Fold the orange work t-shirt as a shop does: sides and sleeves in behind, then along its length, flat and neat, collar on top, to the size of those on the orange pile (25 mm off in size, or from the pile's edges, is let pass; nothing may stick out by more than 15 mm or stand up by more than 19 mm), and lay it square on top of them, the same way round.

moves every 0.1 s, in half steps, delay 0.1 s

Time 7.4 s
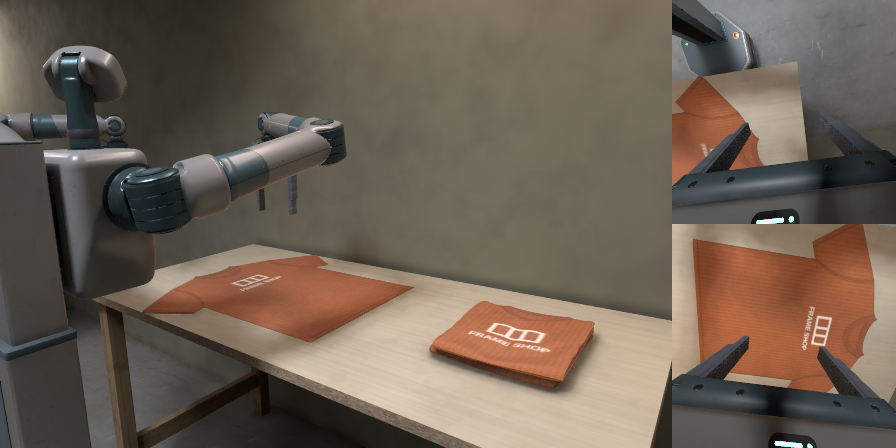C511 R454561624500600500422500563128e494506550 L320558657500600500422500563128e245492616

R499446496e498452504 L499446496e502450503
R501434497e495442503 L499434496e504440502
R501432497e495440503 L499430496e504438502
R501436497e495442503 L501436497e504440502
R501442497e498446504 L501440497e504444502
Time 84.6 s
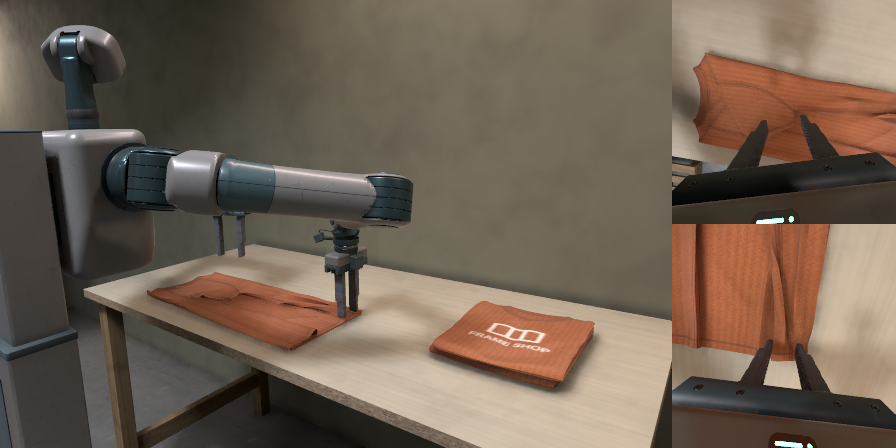C511 R506623564500600500563500578042e524534483 L419592613500600500595501468060e347529658

R494498494
R493498493500500500495
R493498493
R493498493500500500495
R494498494
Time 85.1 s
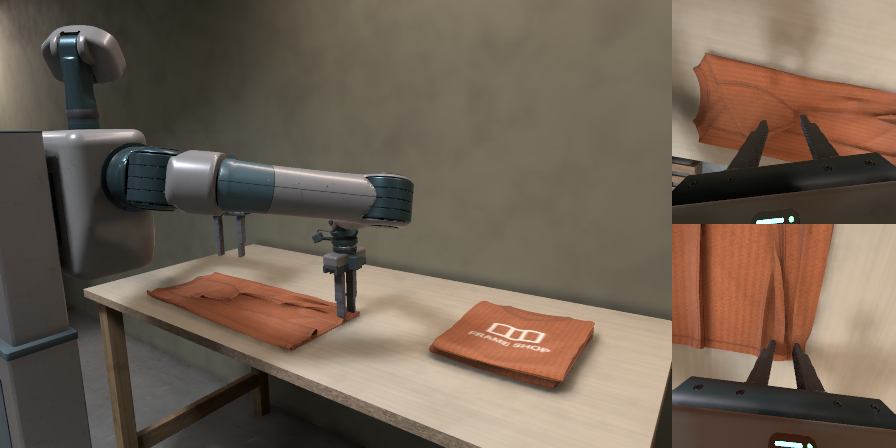C511 R505623563500600500563500578027e524534482 L419592613500600500595501468060e347529658

R494498494500500500495
R493498493
R493498493500500500495
R493498493
R493498493500500500491
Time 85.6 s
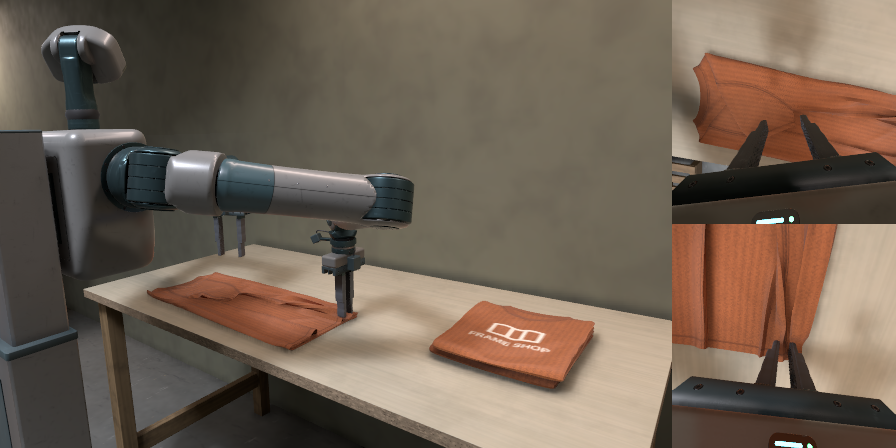C511 R504623561500600501563500578017e524534481 L419592613500600500595501468060e347529658

R491498489500500500491
R490498488500500500495
hold
R492498495
hold
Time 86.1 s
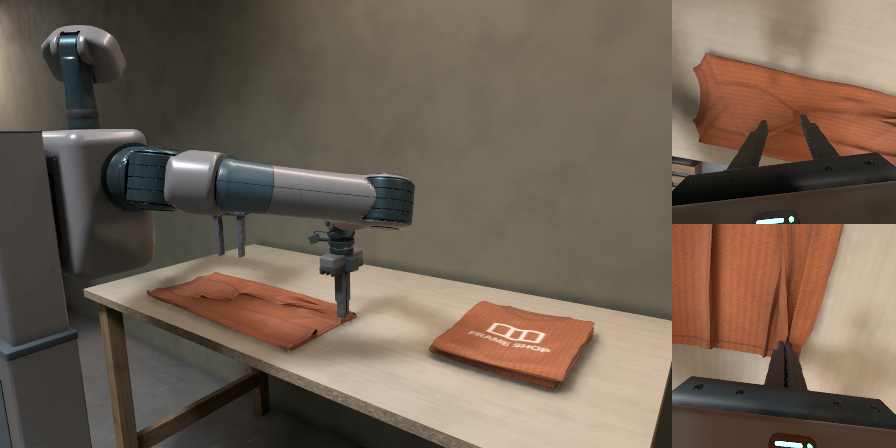C511 R503623559500600501563500578002e524534479 L419592613500600500595501468060e347529658

hold
hold
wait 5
R498488501
R501476502
R504464507
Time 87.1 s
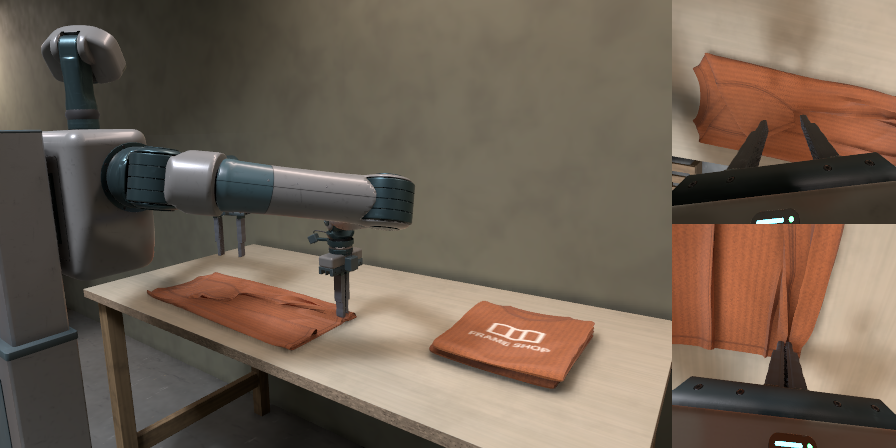C511 R503621560500600501563500578002e524533479 L419592613500600500595501468060e347529658

R508458509
R512458511
R514460515
R518464520
R522466526
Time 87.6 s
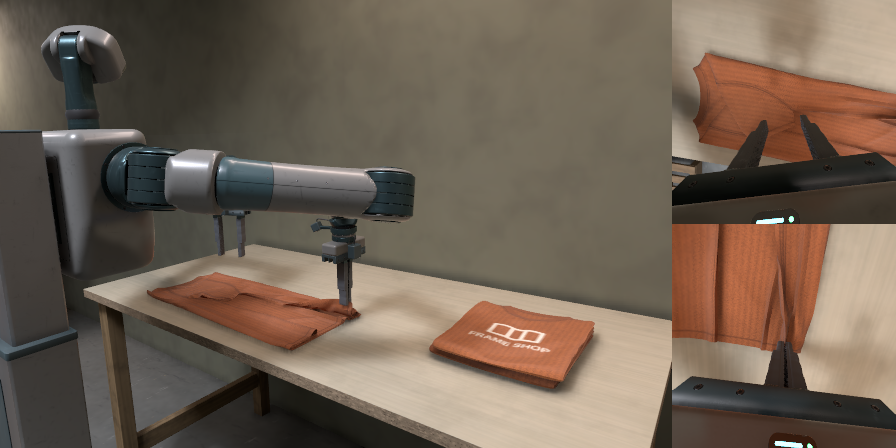C511 R506613562500600501563500578002e525530481 L419592613500600500595501468060e347529658

R525470531
R527474535
R530478535499500498500
R530482535
R526488533
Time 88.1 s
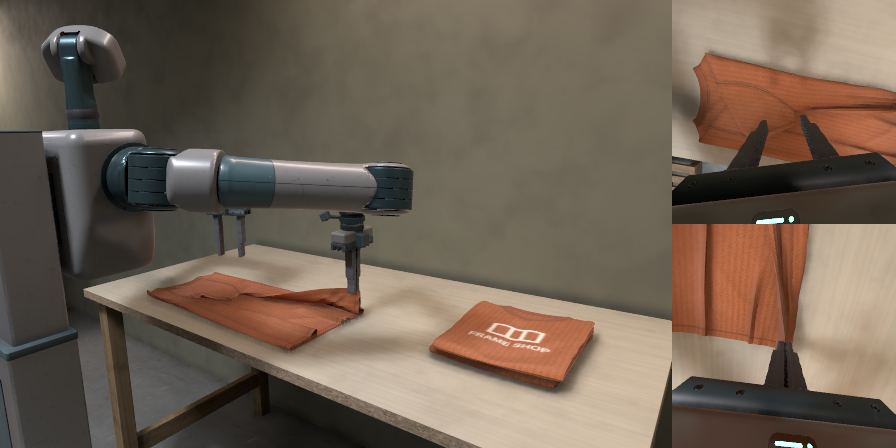C511 R512609570500600500563500578002e524528486 L419592613500600500595501468060e347529658

R523492528
R512494518e498496523
R505496508e499494510
hold
hold
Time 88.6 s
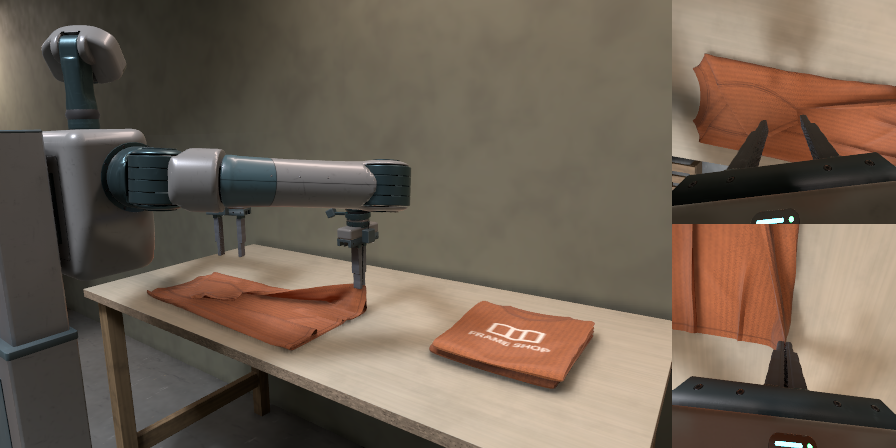C511 R515608574500600500563500578002e524527490 L419592613500600500595501468060e347529658

hold
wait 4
R503500505
R508502512
R513504520
R515504523
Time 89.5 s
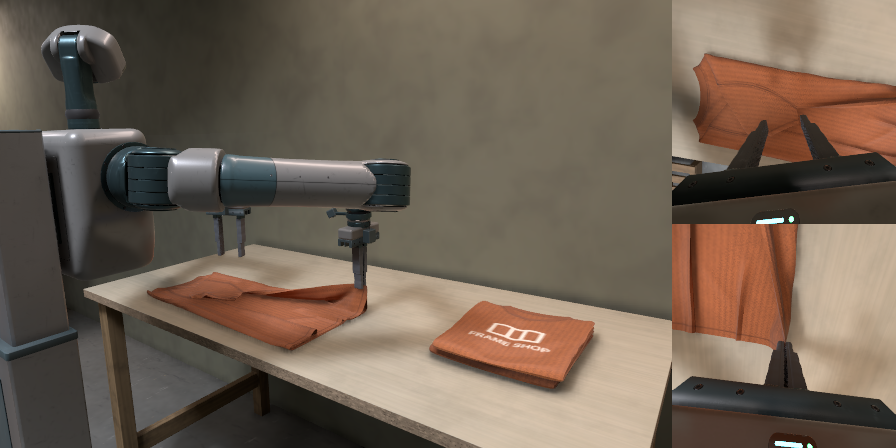C511 R516608575500600500563500578002e524527491 L418592613500600500595501468060e347529658

R515504523
R513502520
R509500513
hold
hold
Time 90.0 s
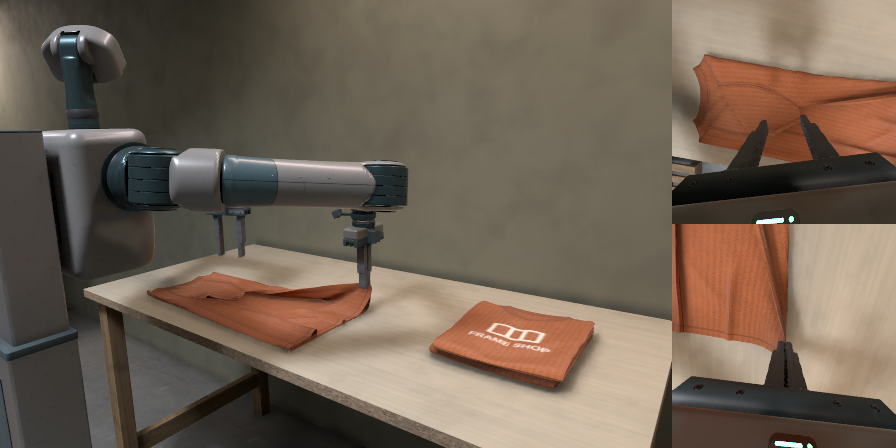C511 R519609579500600500563500578002e523528495 L419592613500600500595501468060e347529658

hold
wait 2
R493492493
R487486487502500499500
R481478479503500498500
R478476474505500497500
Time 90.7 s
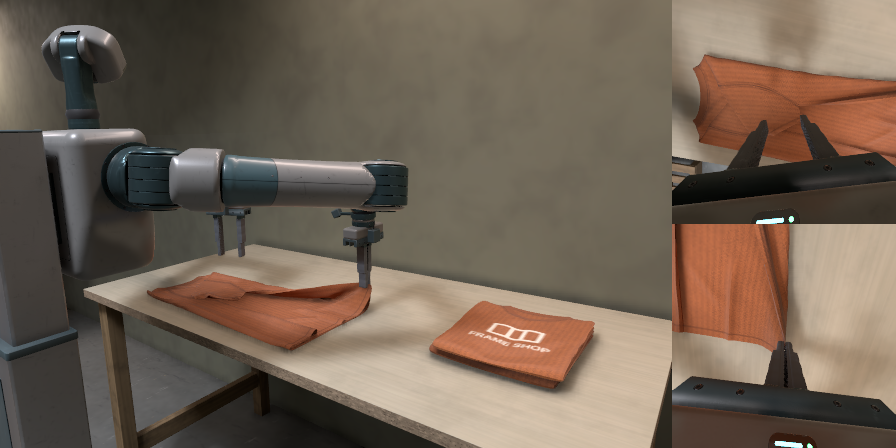C511 R518608578501600501563499578002e524527493 L419592613500600500595501468060e347529658

R474478467505500497500
R470480465507500496500
R469484463507500496500
R465488461508500495500
R463496457509500492500
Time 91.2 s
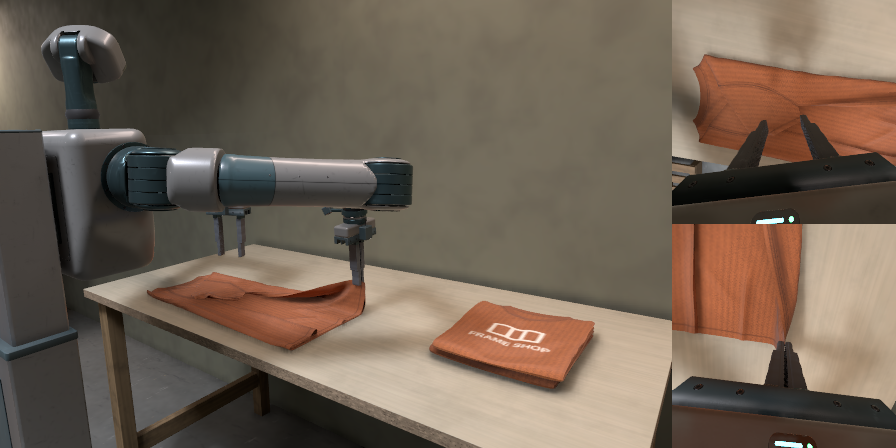C511 R513604571504600505563493578002e525526483 L419592613500600500595501468060e347529658

R462504456511500491500
R462514453512500490500
R462520453514500489500e498508449
R463524457514500489500
R466526462514500489500
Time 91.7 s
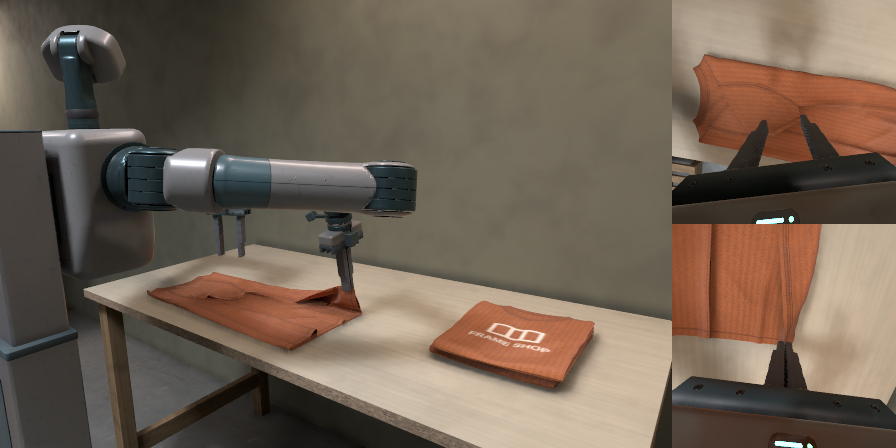C511 R506607562512598514562482577002e525527472 L419592613500600500595501468060e347530658

R471528466514500489500
R474530471515500490500
R476532475515500490500
R480532480513500491500
R485530484511500491500
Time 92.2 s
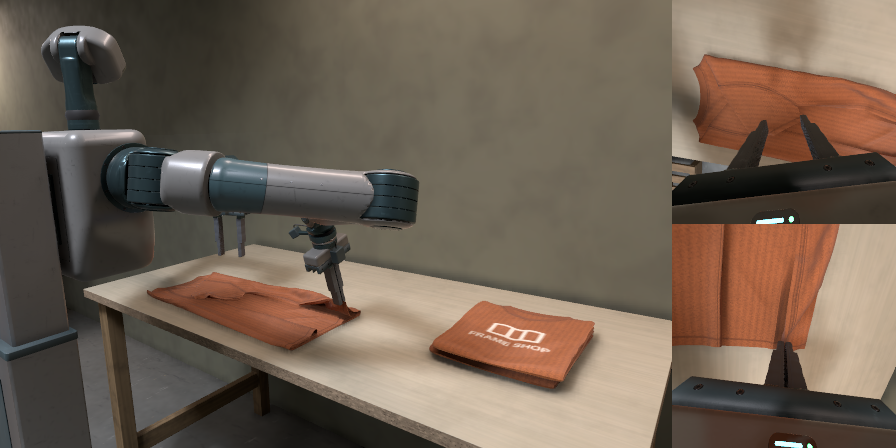C511 R500613555519595524560469574002e523532464 L419592613500600500595501468060e347530658

R487526487509500492500
R492516491
hold
R497500499502500499500
R497500499
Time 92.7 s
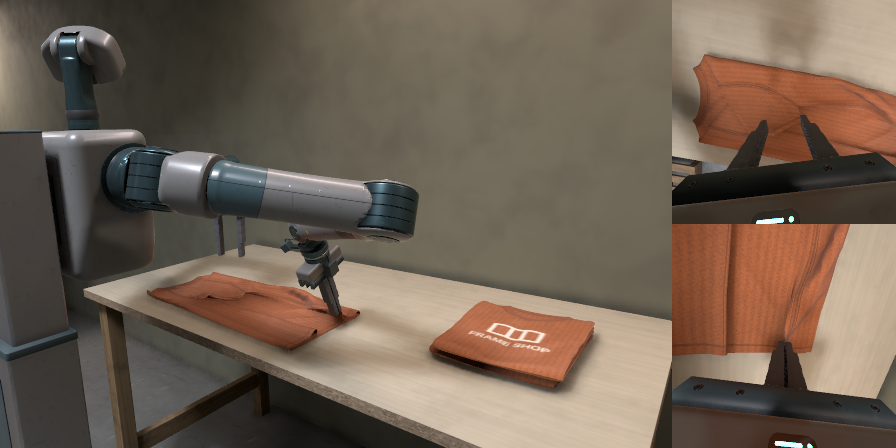C511 R499618553523593529558463572002e523535461 L419592613500600500595501468060e347530658

hold
hold
L492508498
R499498498 L486520500
R499500498 L477536501
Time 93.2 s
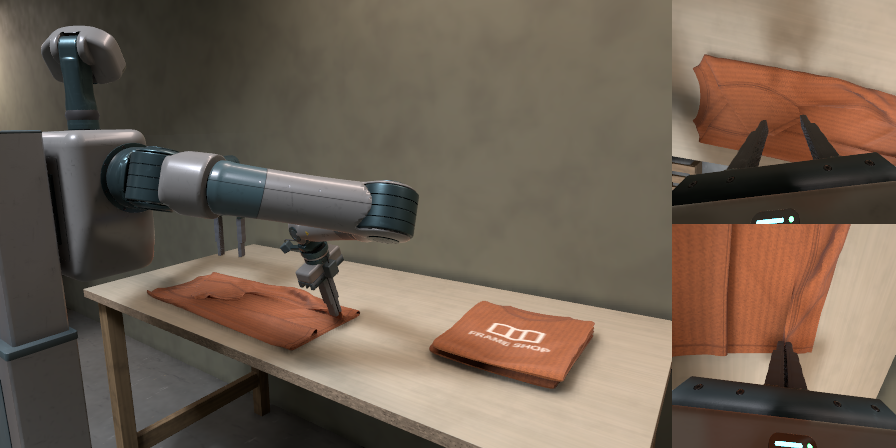C511 R498618553523593529558463572002e523535461 L418593613499600500595501468060e346530658

R498502497 L471550500
L467562500
R498502497 L467570500
R498502497 L468574499
R498502497 L473576499
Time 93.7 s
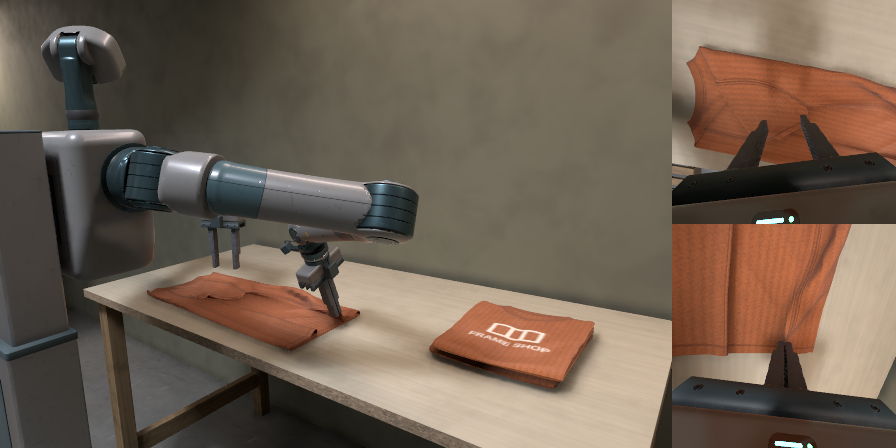C511 R498619553523593529558463572002e522536461 L413605613499600500595501468060e340539658

R499502498 L477572498
R499502498 L483566496
R499502498 L489554498
L493542500
R499500498 L494526499
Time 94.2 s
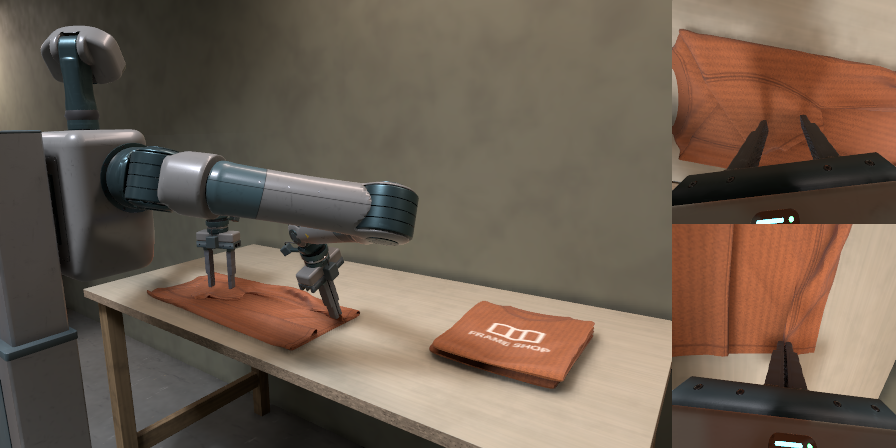C511 R499619552523593529558463572002e522536461 L409618613499600500595501468060e337546657

hold
hold
hold
hold
R497498499 L497498502
L493498504
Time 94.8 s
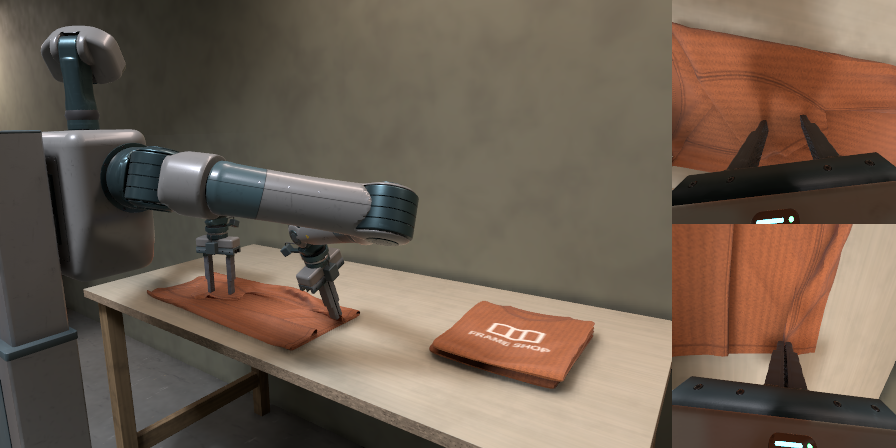C511 R499620552523593529558463572002e522536460 L409622613500600500595501468060e336548656

L490498507
L488498508e488492503
L487498509e488490503
L487498509
L487498509
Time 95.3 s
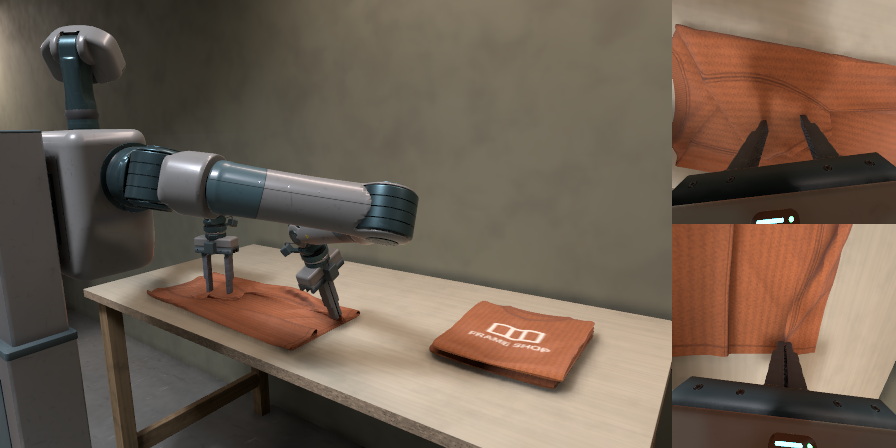C511 R499620552523593529558463572002e522536460 L407622615500600500595501468060e334546657

L488498508
L488498508
L489498505
hold
hold
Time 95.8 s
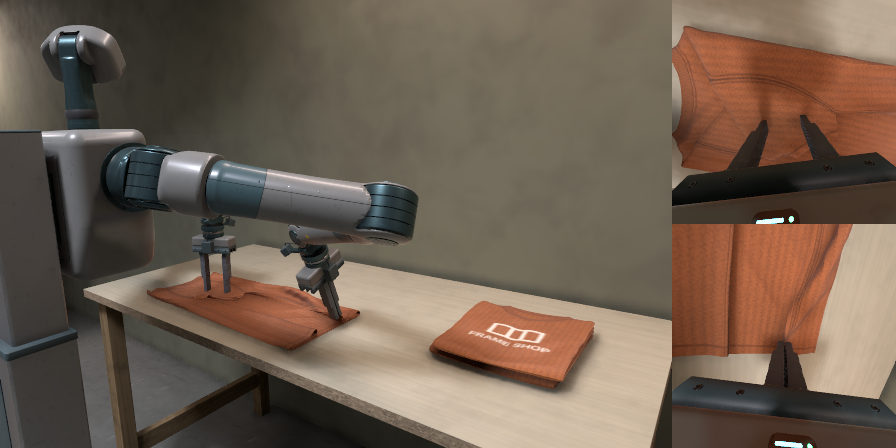C511 R499620552523593529558463572002e522536460 L405622616500600500595500468060e331546657

hold
L500502500
L498504501
L497504499
L497504499
hold
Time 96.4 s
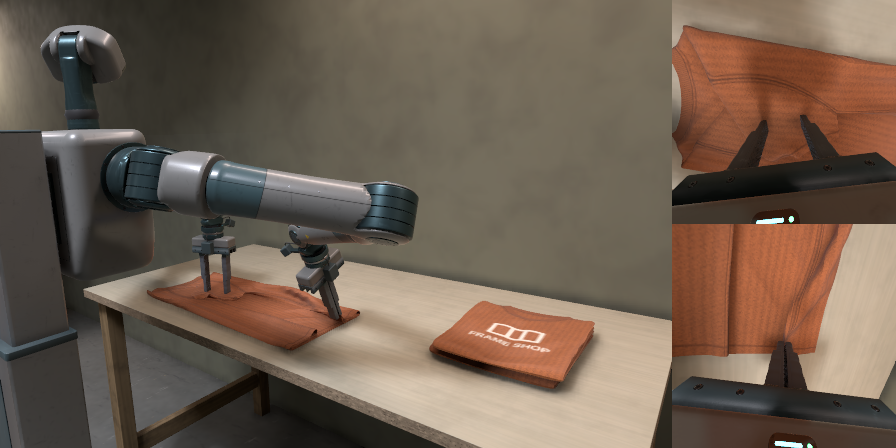C511 R499620552523593529558463572002e522536460 L405622616500600500595500468060e331546657

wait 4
L497500499
hold
L497502499
hold
L497500499
hold
hold
hold
L496500501
L494502502
L495502503
